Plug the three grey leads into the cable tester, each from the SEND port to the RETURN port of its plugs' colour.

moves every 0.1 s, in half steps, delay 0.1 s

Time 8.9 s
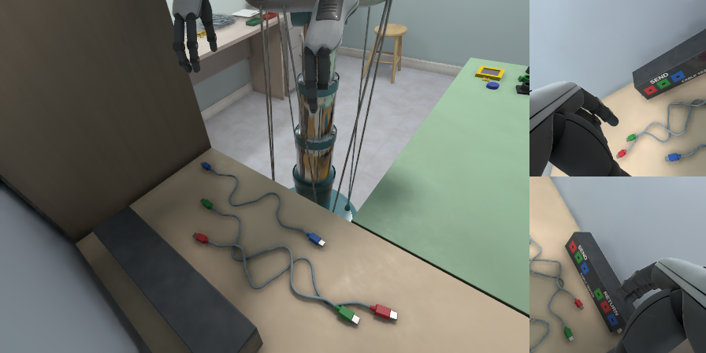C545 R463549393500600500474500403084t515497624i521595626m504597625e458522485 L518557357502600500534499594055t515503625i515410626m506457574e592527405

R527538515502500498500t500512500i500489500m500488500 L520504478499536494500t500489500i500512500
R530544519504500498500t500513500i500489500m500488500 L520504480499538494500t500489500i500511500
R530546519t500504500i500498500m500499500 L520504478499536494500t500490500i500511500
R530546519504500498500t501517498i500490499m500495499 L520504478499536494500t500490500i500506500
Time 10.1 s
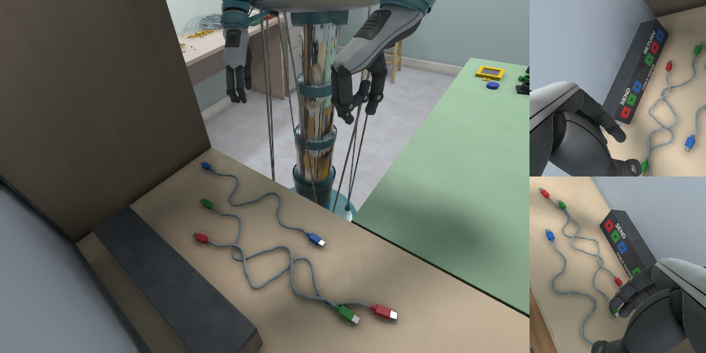C545 R479578405502600508474509404042t515519624i521575625m504576625e466518495 L531559342512599488591494540010t516473623i516438624m507457574e614513385

R511548531506500499500 L522504480494536497500i499490502
R507546533504500498500 L522504478494536497500
R503546532504500498500 L520504478494536497500
R499544532506500499500 L520504480494536497500
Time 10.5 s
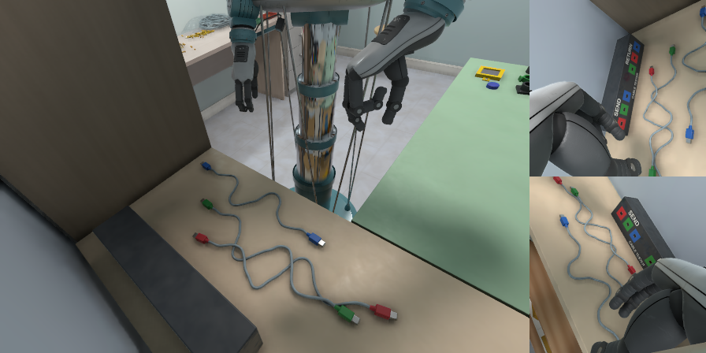C545 R482588412503599512475512404043t515518624i521576625m504576625e467516497 L536560337510598480599493514016t515475624i516432625m506457574e618507380

R497542534506500499500 L520504480494536497500
R495540536504500498500 L522504478494538497500
R491540535504500498500 L522504478494538497500
R487538535506500499500 L522506478492536499500
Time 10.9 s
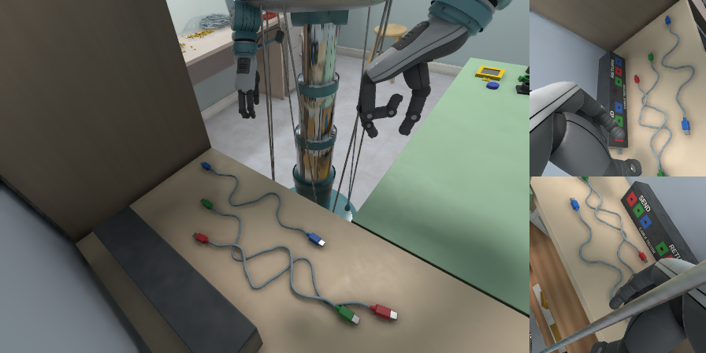C545 R481599421505599516475517405043t515518624i521576625m504576625e467515499 L540561332504596473598491484016t515475624i516431625m506457574e621501376

R485538537 L522506478492536499500
R480536538504500498500 L522504478494538499500
R478534538506500499500 L522502478494538499500
R474532538506500499500 L522504480492538501500
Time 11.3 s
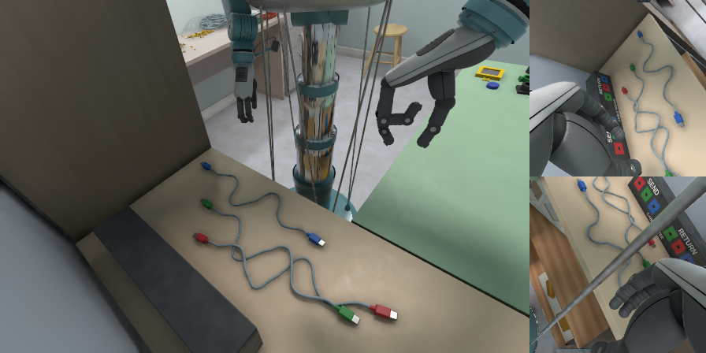C545 R478606428505598519475520405043t515518624i521576625m504576625e465514500 L544562327498595469592489461016t515475624i516431625m506457574e620499374

R472530540504500498500 L522504478492538501500
R470528541504500498500 L522504478494538501500
R466528541506500499500 L522504478494536501500
R466526539 L522504476494536503500
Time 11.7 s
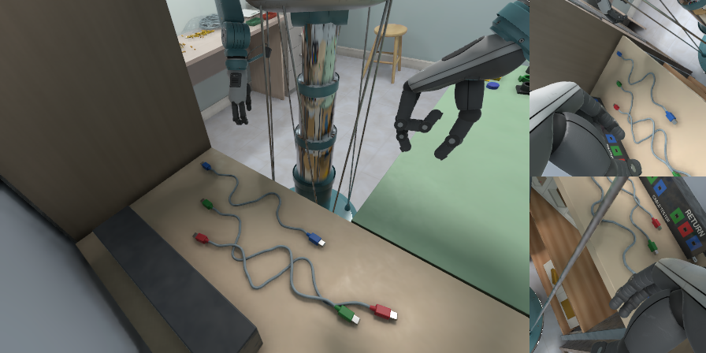C545 R472612436506597523475524406043t515518624i521576625m504576625e461512502 L549563323487593466577488438016t515475624i516431625m506457574e618497371

R464522537504500500500 L522506478494538503500
R464520537504500498500 L522504476494538503500
R465518535504500498500 L522504476494538503500
R471514527504500500500 L522504476494536503500
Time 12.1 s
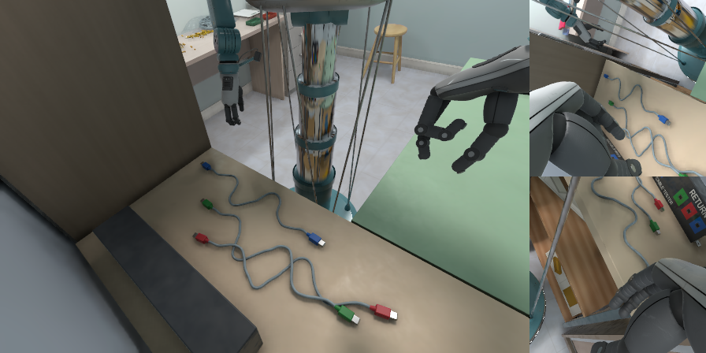C545 R464618446507596527476528407043t515518624i521576625m504576625e454510502 L554563317474591468555487418016t515475624i516431625m506457574e612496367

R478510522 L520506478494534501500
R485508515502500500500 L516504483496526502500
R489504509 L511502489498516502500
R496502504 L504502496498508500500
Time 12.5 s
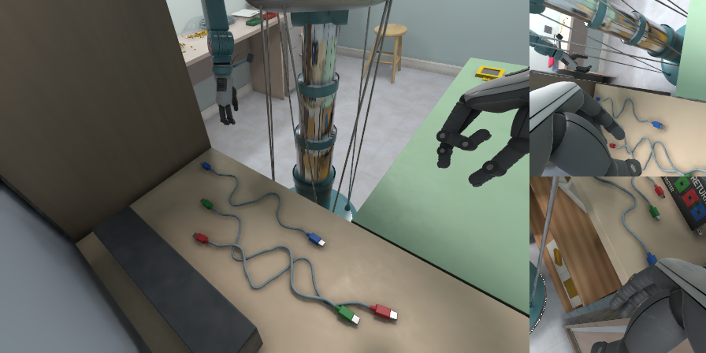C545 R460620450507596528475529408043t515518624i521576625m504576625e453510503 L557564313465589471537485409016t515475624i516431625m506457574e607494364

hold
L500500500500500500500
hold
hold
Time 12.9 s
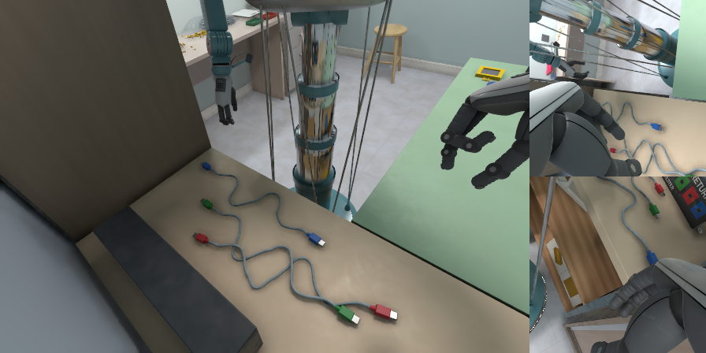C545 R459620451507596528475529408043t515518624i521576625m504576625e452510503 L558564313464589472534484407016t515475624i516431625m506457574e606494363

hold
B500500494
B500500485
B500499474
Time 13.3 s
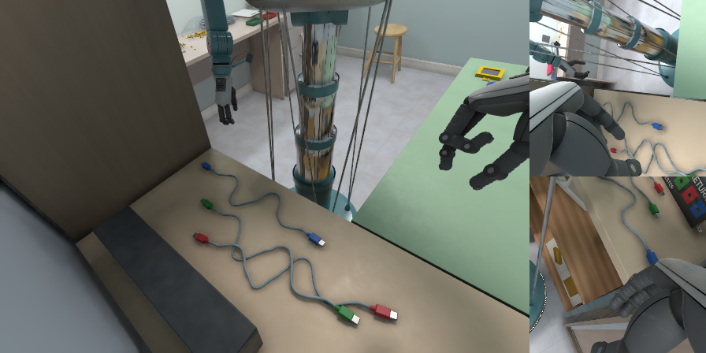C545 R459620452508596528474529408043t515518624i521576625m504576625e454510504 L555564312463589472532484407016t515475624i516431625m506457574e604494362

B500499464
B500499454
B501499445
B501499438
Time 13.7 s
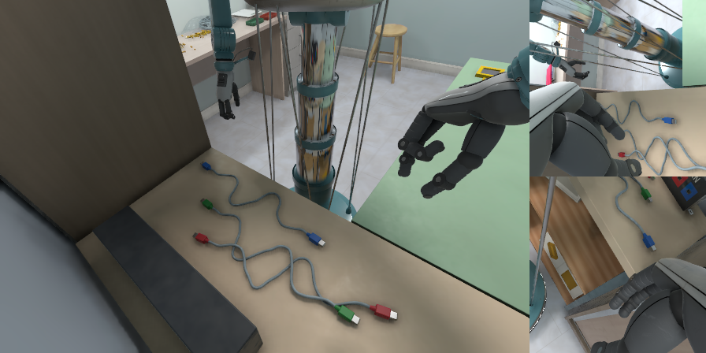C545 R460620460511596527463529412043t515518624i521576625m504576625e459510511 L539564311461589477521484404016t515475624i516431625m506457574e596494355

B500499433
B500499428
B500499425
B500499423
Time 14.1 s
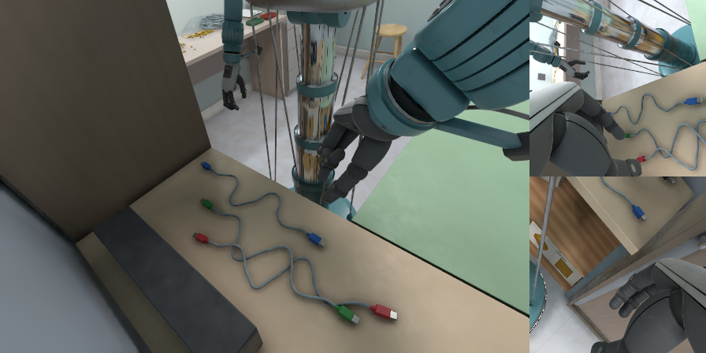C545 R464620475517596524445529422043t515518624i521576625m504576625e474510524 L510564312457589486500484401016t515475624i516431625m506457574e575494344

B501499423
B501499425
B500499428
B500499432
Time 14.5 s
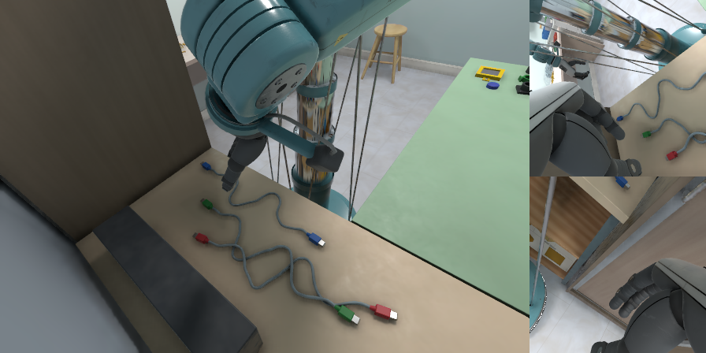C545 R473620489522596520428529437043t515518624i521576625m504576625e493510535 L478564320455589496477484404016t515475624i516431625m506457574e549494336

B500499438
B500499445
B501499453
B501500462
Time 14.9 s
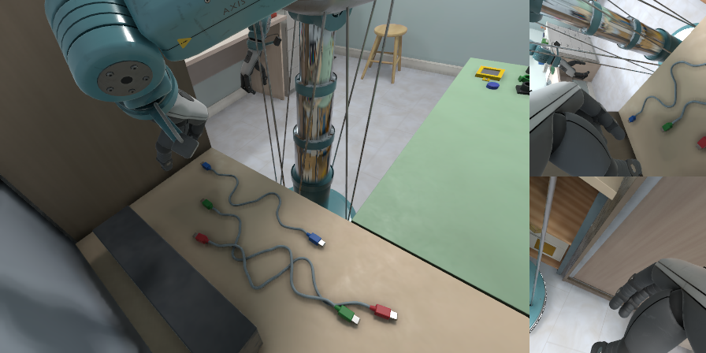C545 R482620499525596515418529451043t515518624i521576625m504576625e511510541 L456564332455589505460484410016t515475624i516431625m506457574e527494334

B500500472
B500500483
hold
hold
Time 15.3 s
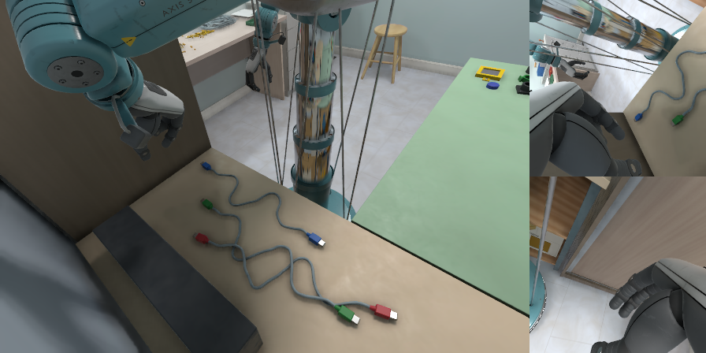C545 R486620503526596513414529457043t515518624i521576625m504576625e520510542 L447564338455589508453484413016t515475624i516431625m506457574e517494335

hold
hold
hold
hold
R500504500 L500504500
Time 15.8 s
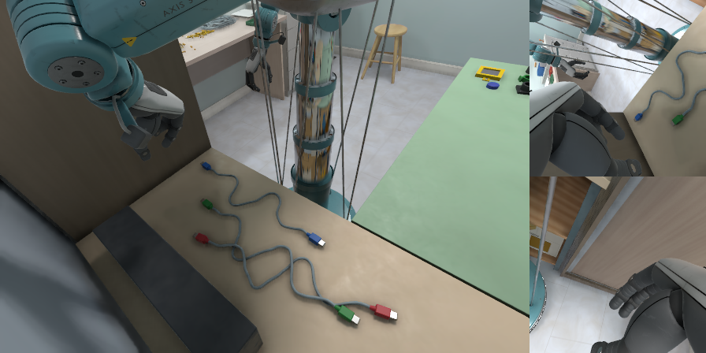C545 R485620502526596513414529457043t515518624i521576625m504576625e520510542 L447564338455589508453484413016t515475624i516431625m506457574e517494335

R500514500e506514497 L500514500e501522506
R500524500e511526495 L500524500e501538506
R500532500e508534497 L500532500e502546504
R500538500e507540495 L500540500e499548506
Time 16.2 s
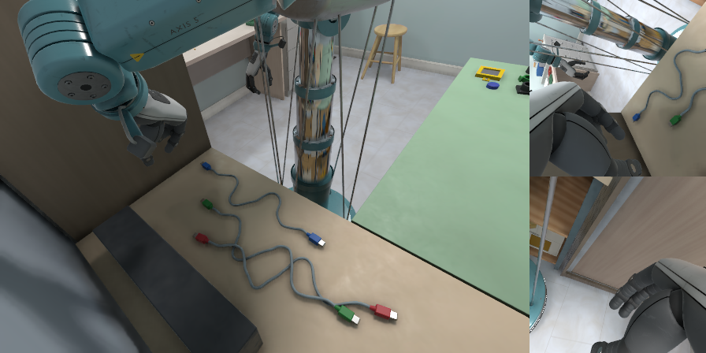C545 R485624502526596513414529457043t515518624i521576625m504576625e521513541 L447568338455589508453484413016t515475624i516431625m506457574e517498336

R500548500e505544490 L500550500e497550508
R500552500e503548488 L498552500e495550510
R500546500e503544492 L500546500e497548506
R500542500e502540496 L500542500e502546502
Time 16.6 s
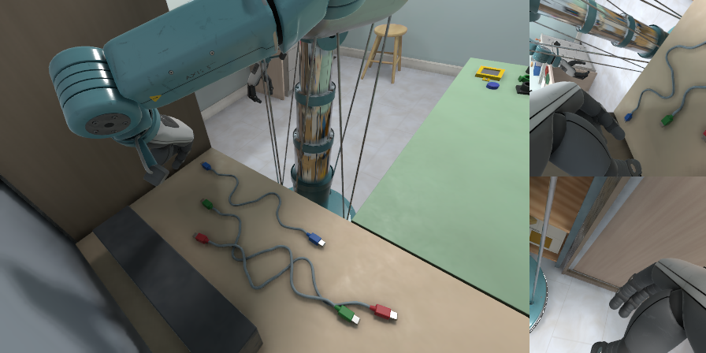C545 R485635502526596513414529457043t515518624i521576625m504576625e522522539 L447579338455589508453484413016t515475624i516431625m506457574e517509337

R500540500e504540496 L500540500e502546500
R500542500e504542496 L500542500e500546500
R502540500e504540498 L500540500e502546500
R500540500e502540498 L500542500e502546500
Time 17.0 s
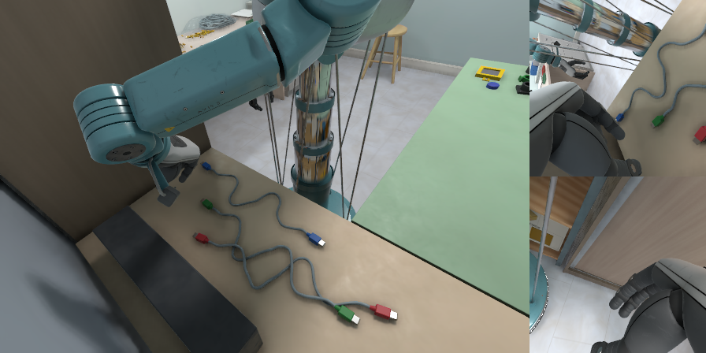C545 R486644502526596513414529457043t515518624i521576625m504576625e523531538 L447588338455589508453484413016t515475624i516431625m506457574e517519338

R500540500e502540498 L500540500e502546500
R500542500e500540496 L500542500e500546500
R500540500e502540496 L500542500e500544500
R500538500e502538498 L500538500e502544498
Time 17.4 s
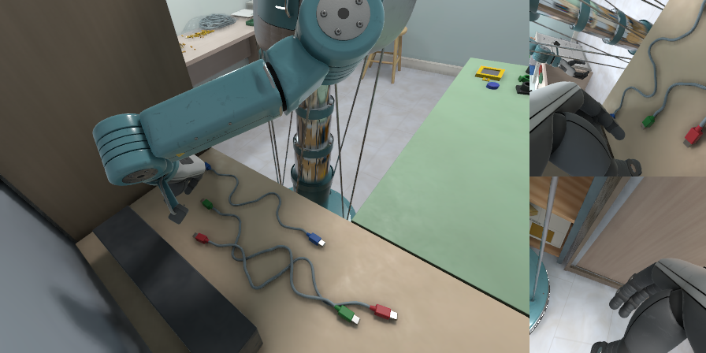C545 R486652502526596513414529457043t515518624i521576625m504576625e523540538 L447597338455589508453484413016t515475624i516431625m506457574e517529338

R500538500e502538498 L500536500e502544498
R500540500e502540496 L500540500e500544500
R500538500e502538496 L500540500e500544498
R500540500e500538496 L500540500e502546498
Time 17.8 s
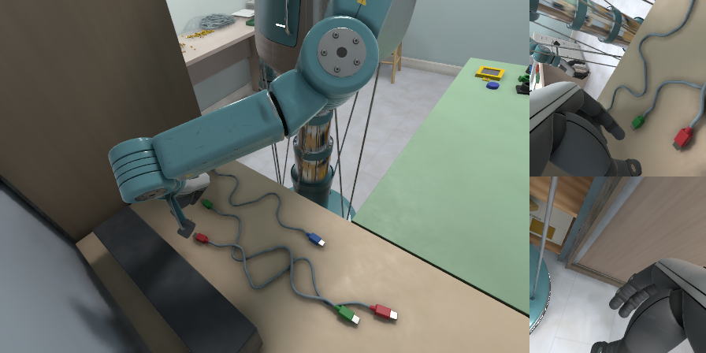C545 R486661503526596513415529457043t515518624i521576625m504576625e523548537 L447605338455589508453484413016t515475624i516431625m506457574e517538337

R500540500e500540496 L500540500e502546498
R500540500e500540496 L500540500e502546498
R500540500e500538496 L500540498e502546498
R500538500e502538496 L500538500e502546496
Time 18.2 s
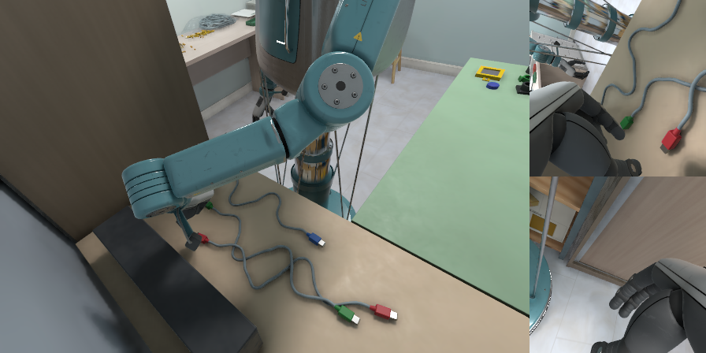C545 R486669502526596513414529457043t515518624i521576625m504576625e523556536 L447614338455589508453484413016t515475624i516431625m506457574e518548337

R500540500e502538496 L500540500e502548496
R500542500e501540494 L500542500e502550498
R500540500e503538494 L500540500e502548498
R498532500e504534498 L500532500e505546494
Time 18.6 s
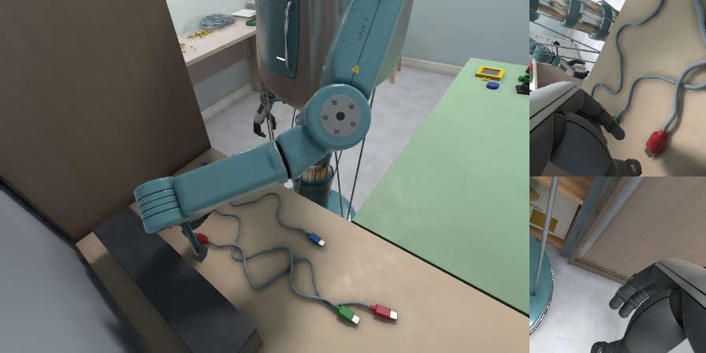C545 R486679502526596513414529457043t515518624i521576625m504576625e524567535 L447624338455589508453484413016t515475624i516431625m506457574e519561336

R500522500e506526501 L500520500e505538494
R500512500e504514498 L500510500e502524498
hold
hold
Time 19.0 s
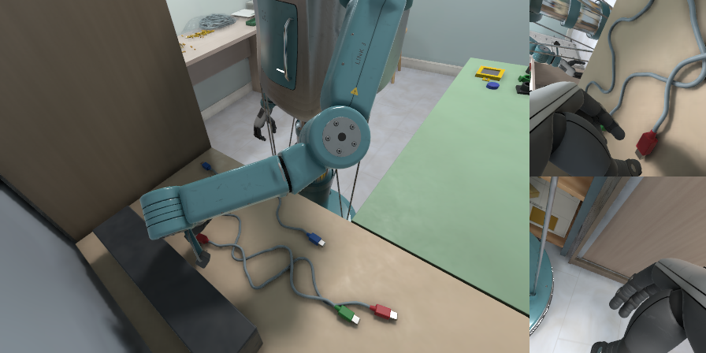C545 R485682502526596513414529457043t515518624i521576625m504576625e524570535 L447626337455589508453484413016t515475624i516431625m506457574e519566336

hold
hold
hold
L500512504
L499526506
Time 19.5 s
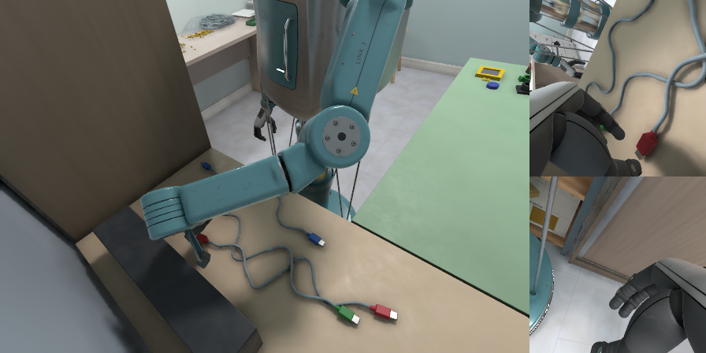C545 R485682502526596513414529457043t515518624i521576625m504576625e524570534 L447627338455589508453484413016t515475624i516431625m506457574e519566336

L497536506
L497538506
L500532504
L500524502
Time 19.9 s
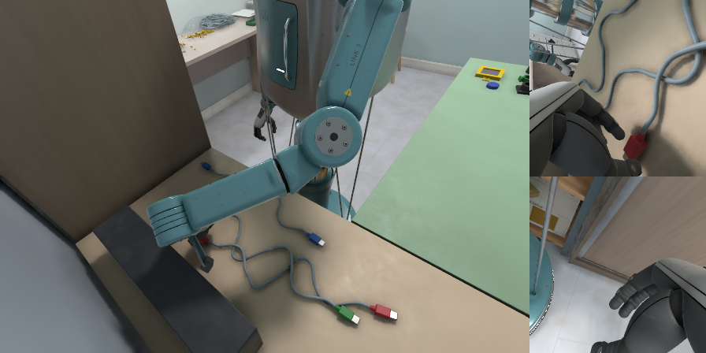C545 R485682502526596513414529457043t515518624i521576625m504576625e524570534 L447634339455589508453484413016t515475624i516431625m506457574e517567338

L500512500
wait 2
Lt500498500i500501500
L500504498500500500500t500496500i500503500
L500504498500500502500t500496500
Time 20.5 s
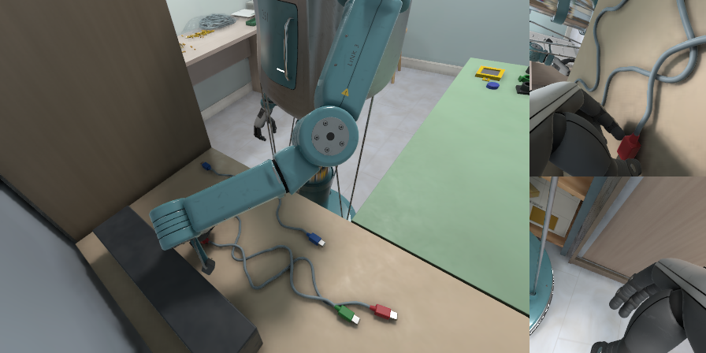C545 R485682503526596513414529457043t515518624i521576625m504576625e524570534 L447636339455589509453485413014t515474624i515432625m506457574e516568339

Lt500496500i500504500
L502502498500500502500t500496500i500504500
Li500504500
Lt499497500i500504500
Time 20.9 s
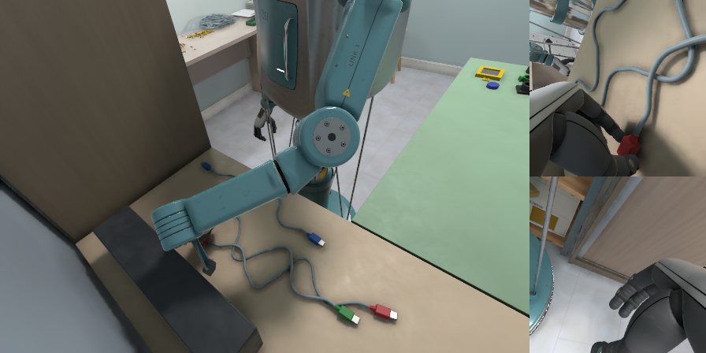C545 R485682502526596513414529457043t515518624i521576625m504576625e524570534 L447636339454588509453484413008t515469624i515436625m506457574e517568339

Lt500497500i501504500
L500496500500496500500t500496500i501505500
L498490502500490498500t501493498i501508498
L496482504500482496500t502479492i503521491m500500497
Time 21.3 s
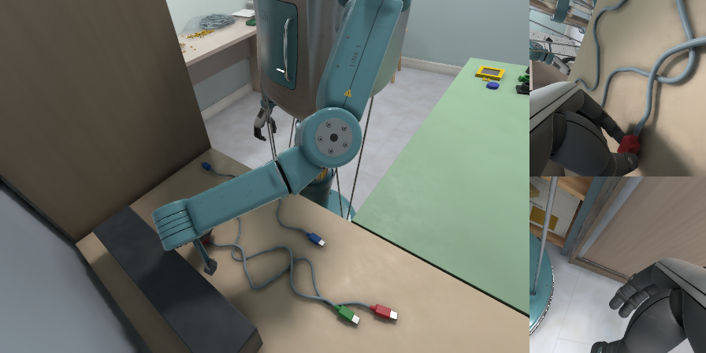C545 R485682502526596513414529457043t515518624i521576625m504576625e524570535 L447635339454588508455484412005t515468625i516438626m506457574e517568339

L495478506500474496500t503476490i504523489
L493478507502470498500t502483494i503516494m500500497
L493480507504468498500i503516494m500500497
L489484509504468500500m500500497
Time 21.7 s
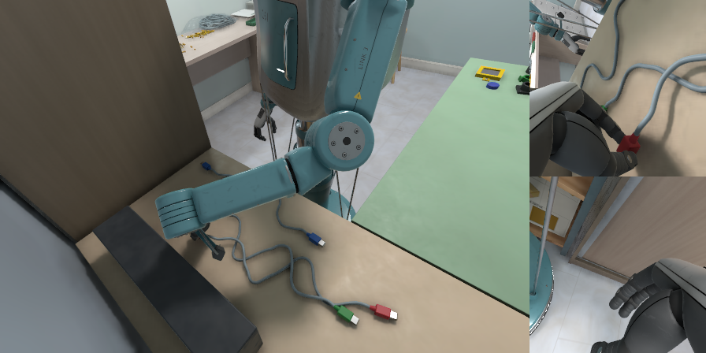C545 R485682502526596513414529457043t515518624i521576625m504576625e524570535 L446631340455589500472486405003t515466624i516440625m506456571e522570338

L487486509502468500500m500500497
L487488509502468500500
L487490511504468500500m500500497
L485492511504468500500
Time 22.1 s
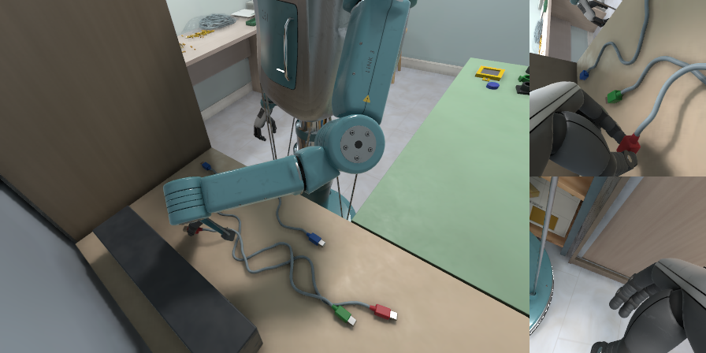C545 R485682502526596513414529457043t515518624i521576625m504576625e524570535 L443628341457590491496488401003t515466624i516440625m506456568e527572339

L483492510504468500500m500500497
L483494510504468500500
L481494508502468500500m500499498
L481496508502468500500
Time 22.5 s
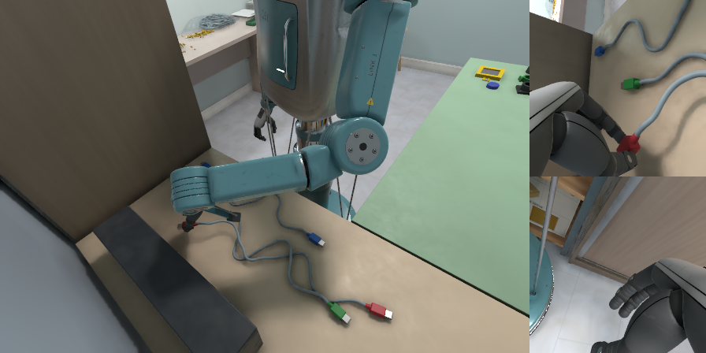C545 R485682502526596513414529457043t515518624i521576625m504576625e524570534 L439626343460590482523491403003t515466624i516440625m506456564e529575342

L481498508502468502500
L481500506502468502500
L482500504504468500500
L480498504504468500500
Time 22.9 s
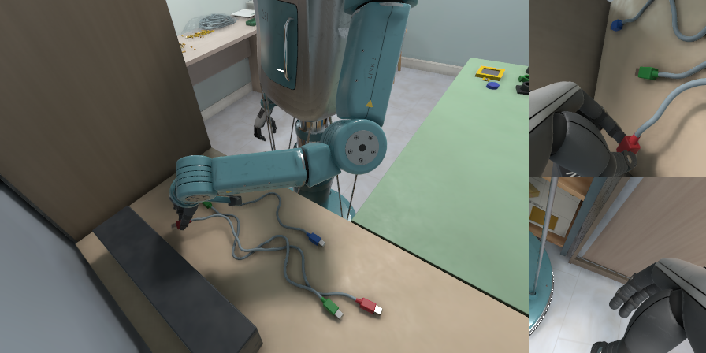C545 R485682502526596513414529457043t515518624i521576625m504576625e524570534 L436626344464590475543492410003t515466624i516440625m506455564e530577344

L482500502502468502500
L482500498502468502500
L482500496502468502500
L482500494502468502500t504484494m500500499
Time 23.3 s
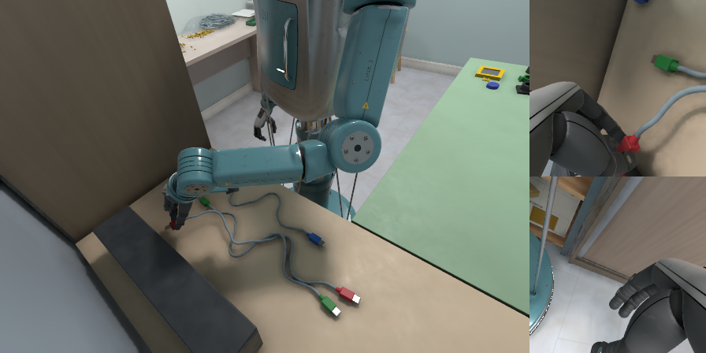C545 R485682502526596513414529457043t515518624i521576625m504576625e524570534 L432626344470590469563495423003t515466624i516440625m506455564e530579348

L486500495502470502500
L490500495500478500500
L494502495500486500500
hold
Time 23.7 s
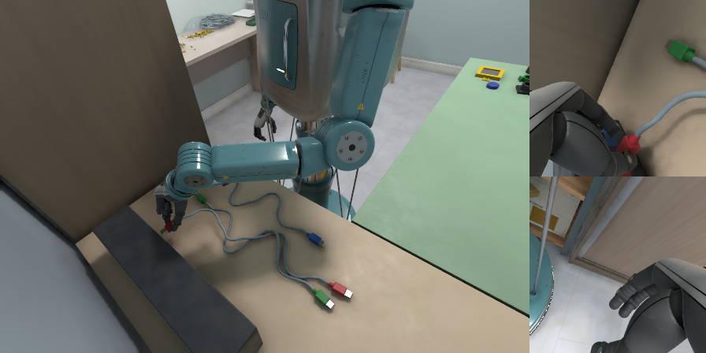C545 R485682502526596513414529457043t515518624i521576625m504576625e524570534 L430626343476590465577496436004t515466624i516440625m506455563e528581352

L500500500500498500500
hold
L500500500
hold
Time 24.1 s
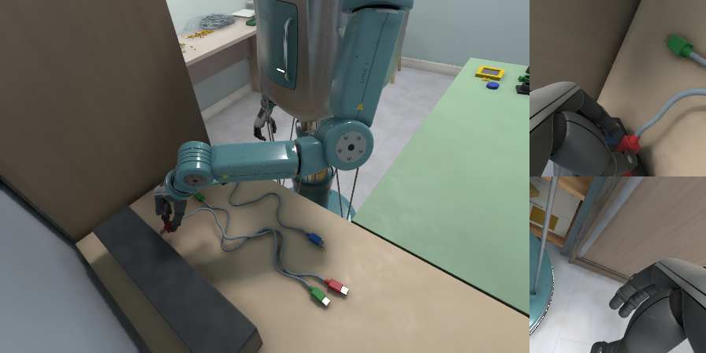C545 R485682502526596513414529457043t515518624i521576625m504576625e524570534 L429626343476590465578496437004t515466624i516440625m506455563e528582353

hold
hold
hold
L498500500
L494500495502498500500
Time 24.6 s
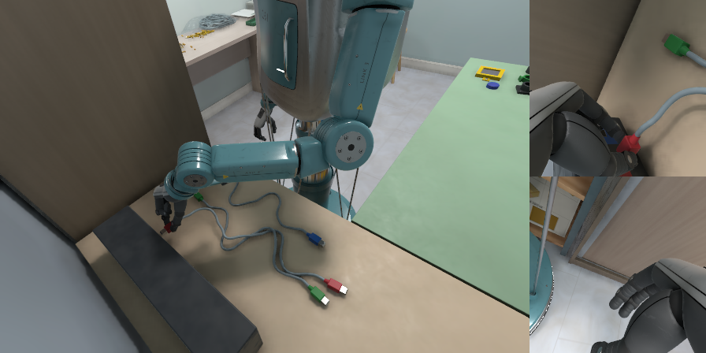C545 R485682502526596513414529457043t515518624i521576625m504576625e524570534 L429626343476590465578496437004t515466624i516440625m506455563e528582353

L493498491506496501500
L493498491504496500500
L495498493
L494500495
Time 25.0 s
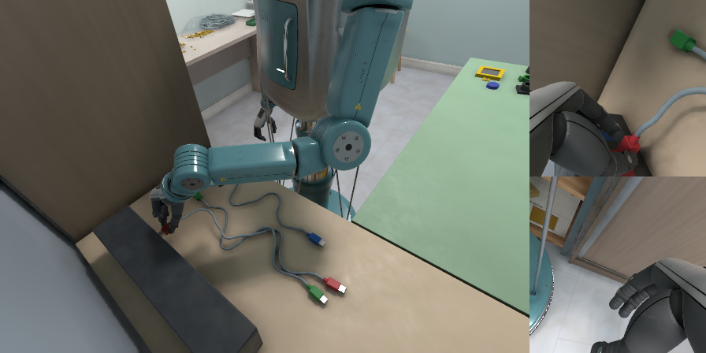C545 R485682502526596513414529457043t515518624i521576625m504576625e524570534 L428626341477591466579498439004t515466624i516440625m506455563e527581352

L495500493
L495500493t505483494
L497500492
Lt504481493i503518493
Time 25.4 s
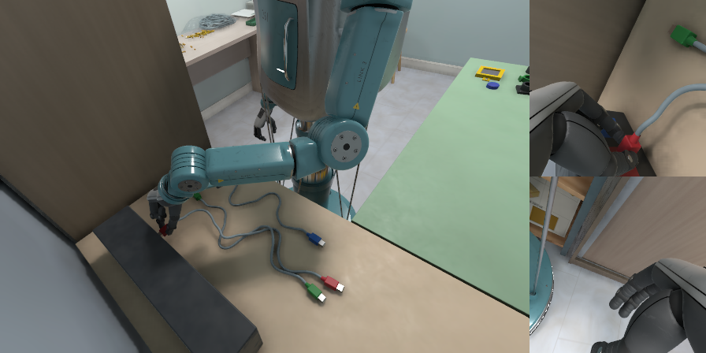C545 R485682502526596513414529457043t515518624i521576625m504576625e524570534 L427626340477591466579498439004t517466624i516440625m506455563e525581352

Lt503477491i503522491
L498500496t504474489i504526488
Lt504470486i505529485
Lt505467484i507532483
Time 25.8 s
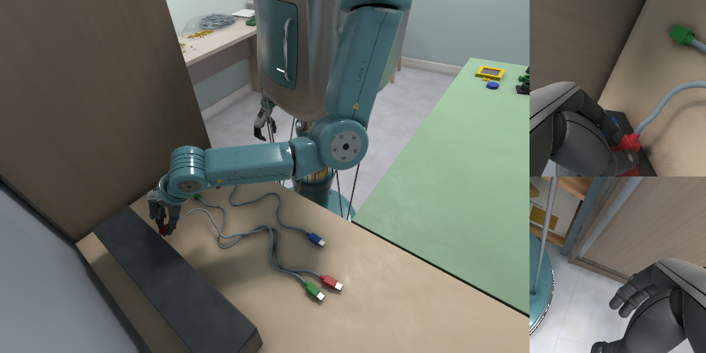C545 R485682503526596513414529457043t515518624i521576625m504576625e524570534 L427626340477591467579498439003t517465624i516440625m506455563e525580352

Lt505464481i508535480
hold
hold
L499500492
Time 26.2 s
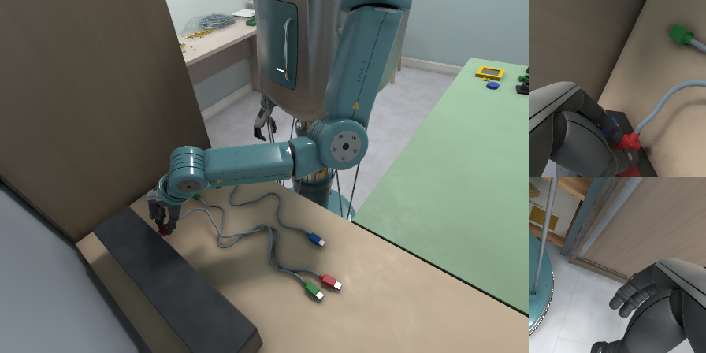C545 R485682503526596513414529457043t515518624i521576625m504576625e524570534 L427626340477591467579498439002t517465623i516440625m506455563e525580352

L499500488500500500500
L496500482500502500500
L494500475498504500500
L493502471498504502500
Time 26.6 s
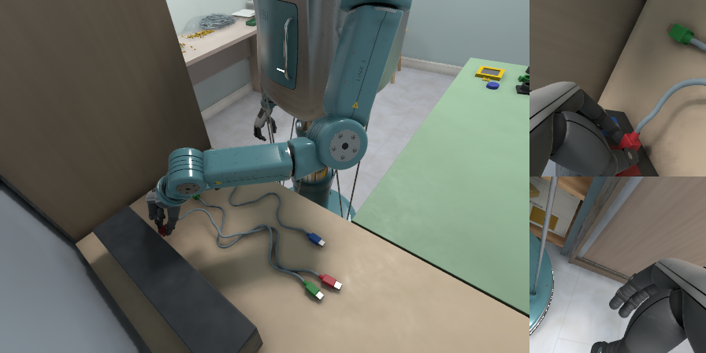C545 R486682503526596513414529457043t515518624i521576625m504576625e524570534 L426625339476592468578498437002t518464623i516440625m506455563e525580351

L491502469498504502500
L491502465498504502500t502465481
L489502463
L491502469498500500500
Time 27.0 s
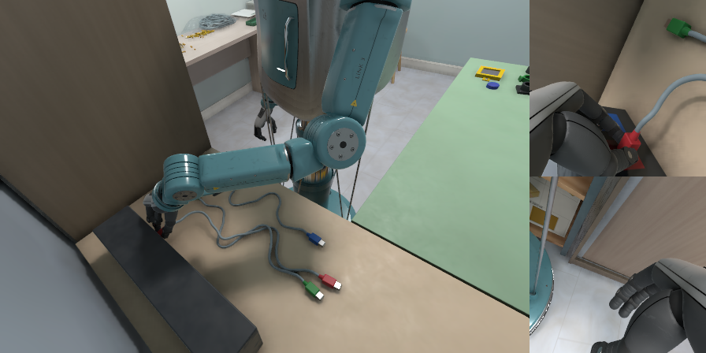C545 R486682503526596513414529457043t515518624i521576625m504576625e525570535 L425626337475592469575499433001t518464623i516439625m506455563e523578349

L492502473
L494502483496492502500
L497500494496488502500
L498500500498488502500
